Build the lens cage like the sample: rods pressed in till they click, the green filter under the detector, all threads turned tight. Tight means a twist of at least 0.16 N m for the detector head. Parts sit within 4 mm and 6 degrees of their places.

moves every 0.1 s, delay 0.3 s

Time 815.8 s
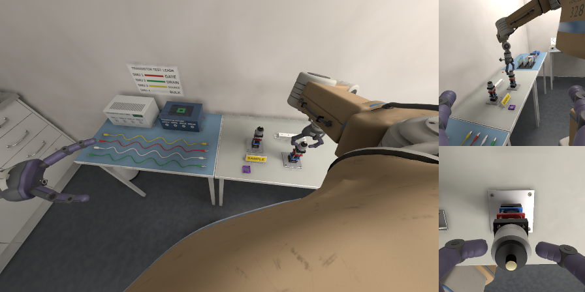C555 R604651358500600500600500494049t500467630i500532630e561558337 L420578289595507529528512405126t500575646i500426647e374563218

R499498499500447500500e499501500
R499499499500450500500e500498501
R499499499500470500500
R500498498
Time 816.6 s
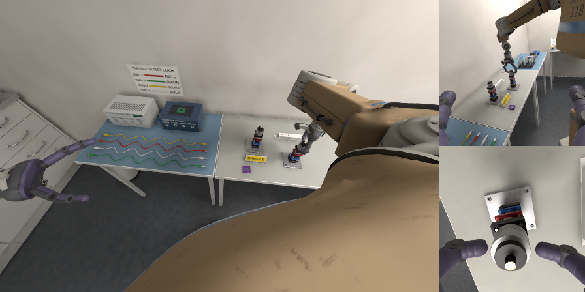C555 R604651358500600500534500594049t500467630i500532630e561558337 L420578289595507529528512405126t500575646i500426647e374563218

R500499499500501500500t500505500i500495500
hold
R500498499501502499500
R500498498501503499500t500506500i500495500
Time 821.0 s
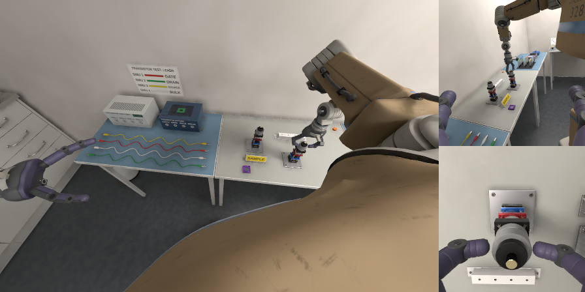C555 R604650357500600500400501503046t500468631i500531631e567544340 L420578289595507529528512405126t500575646i500426647e374563218

R500498499500447500500
R500499499500446500500
R500499498500446500500
R500498498500446500500
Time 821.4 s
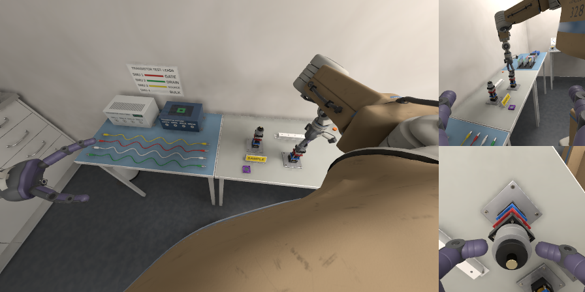C555 R604650357500600500429500429049t500467630i500532630e563551339 L420578289595507529528512405126t500575646i500426647e374563218

R501498499501446501500e499509497
R500499499500446501500e501503499
R501499499500446500500e500500500
R500498499501447500500e500498501
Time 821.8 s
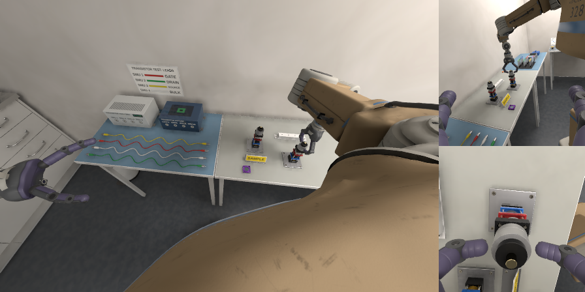C555 R604650357500600500504500400049t500467630i500532630e561557337 L420578289595507529528512405126t500575646i500426647e374563218

R500498499500447500500e499499500
R500498499500446500500e500499500
R500498498500446501500e500501499
R500498498500447501500e500502499
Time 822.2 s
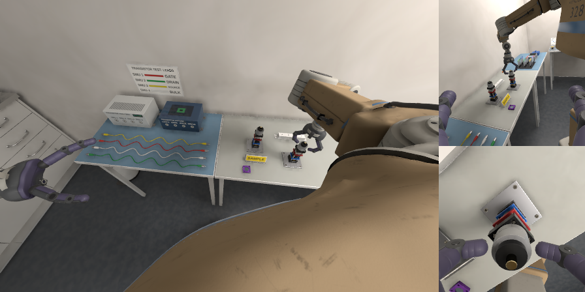C555 R604650357500600500576500435049t500467630i500532630e561558337 L419578289595507529528512405126t500575646i500426647e374563218

R500499499500447500500e499499500
R499499499500446500500e498499500
R499498499500445500500e498500500
R499498499500447501500e500499500
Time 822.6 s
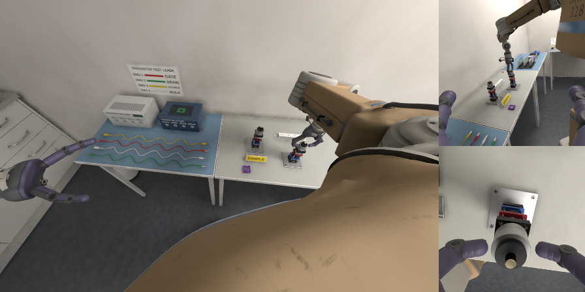C555 R604651357500600500599500512049t500467630i500532630e562558337 L420578289595507529528512405126t500575646i500426647e374563218

R500498499500446501500e501499500
R500499498500449500500e499501500
R500499498500469500500
R500498499500489500500
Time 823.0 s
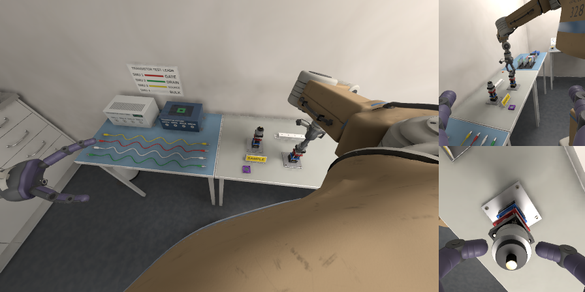C555 R604651358500600499559500581049t500467630i500532630e561558337 L420578289595507529528512405126t500575646i500426647e374563218

R500498499
hold
Rt500505500i500495500
hold
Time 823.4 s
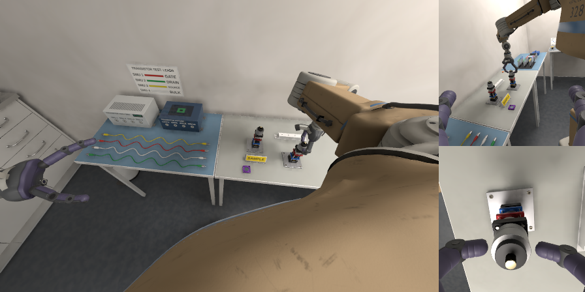C555 R604650358500600499524501597049t500467630i500532630e561558337 L420578289595507529528512405126t500575646i500426647e374563218

R500498498501501500500i500495500
R500498498501502500500t500506500i500495500
R500498499500502500500i500495500
R500499499500505500500t500499500i500498500
R500499499500510500500t500502499i500495498
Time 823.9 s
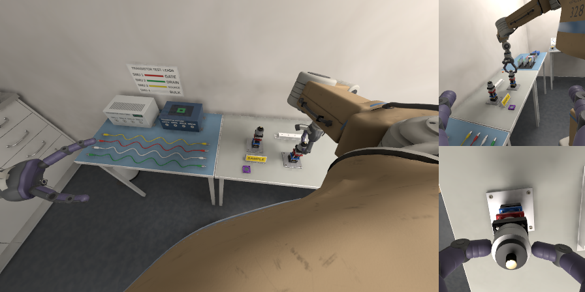C555 R604650357500600500526500597039t500472630i500527630e561559337 L420578289595507529528512405126t500575646i500426647e374563218

R500499499500527500500t500506497i500489495
R500498499500544500500t500509496i500486494
R500498498500553500500e504484504
R500498498500555500500t500510496i500486494
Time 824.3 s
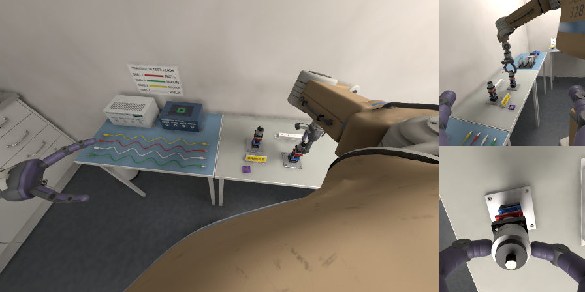C555 R604651358500600500538500592036t500473630i500525630e561558337 L420578289595507529528512405126t500575646i500426647e374563218

R500498498500553500500
R500497498500554500500
R500497499500555499500e507482503
R500498499500554499500
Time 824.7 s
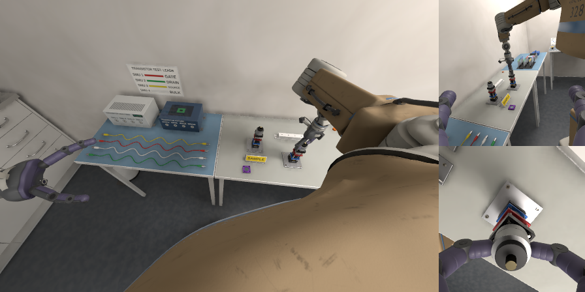C555 R604651357500600500592500539033t500474630i500524630e563552339 L420578289595507529528512405126t500575646i500426647e374563218

R500498498500553500500
R500498498500554500500
R499498498500555499500e504491501
R499497498500553499500e500496501
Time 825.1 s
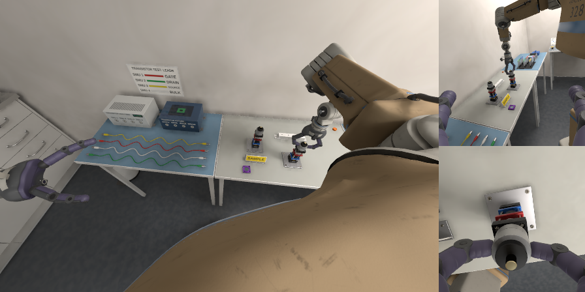C555 R604651357500600500591500459033t500474630i500524630e567546340 L420578289595507529528512405126t500575646i500426647e374563218

R499497498500554500500e499499500
R500498498500554500500e501500500
R500498498500554500500e500501500
R499498498500555500500e499500500
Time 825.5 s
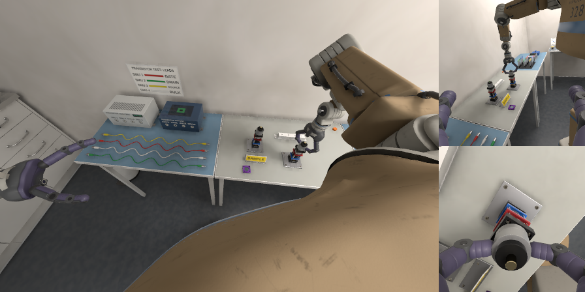C555 R604651357500600500532500405033t500474630i500524630e569542340 L419578289595507529528512405126t500575646i500426647e373563218

R499498499500554499500e498501501
R499498499500554499500e499499501
R499498498500554500500e499500500
R499497498500554500500e501500501
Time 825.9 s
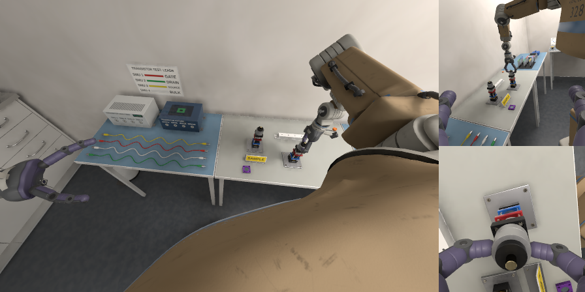C555 R604651357500600500452500413033t500474630i500524630e569542340 L419578289595507529528512405126t500575646i500426647e374563218

R499498499500554500500e499500500
R499498499500554500500e500500500
R499497499500554500500e500499500
R499497499500551500500e498502500
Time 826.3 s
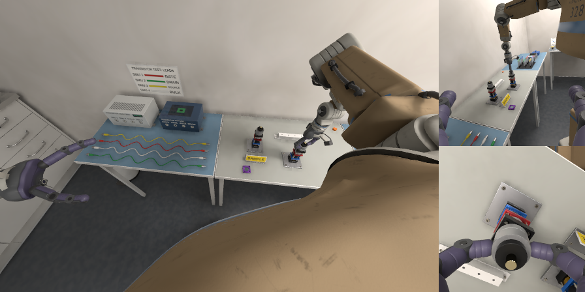C555 R604651357500600500403500476033t500474630i500524630e569541340 L419578289595507529528512405126t500575646i500426647e373563218

R500498499500531500500
R500498499500510500500
hold
hold
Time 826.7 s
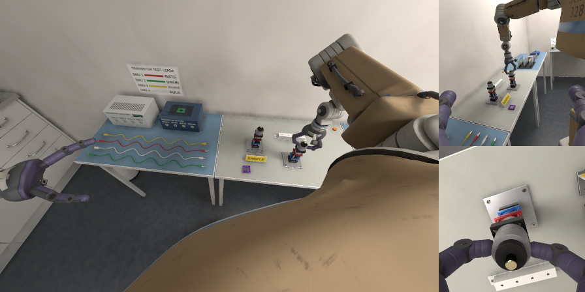C555 R604651357500600499412500548033t500474630i500524630e569542340 L419578289595507529528512405126t500575646i500426647e373563218

R499498498501499500500t500505498i500493498
R500498498501498500500t500500501i500499500
R500498499500496500500t500498500i500502500
R500498499500491500500t500496500i500504500
R500498498500474500500t500494500i500507500
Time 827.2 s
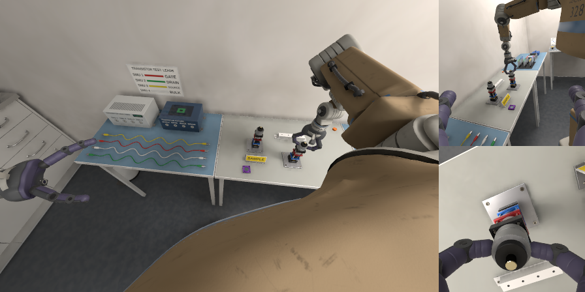C555 R604651357500600500414500551034t500474630i500524630e569542340 L419578289595507529528512405126t500575646i500426647e374563218

R500498498500457500500t500494500
R500498498500449500500t500497500i500504500
R500498499500448500500
R500499499500449500500t500501500
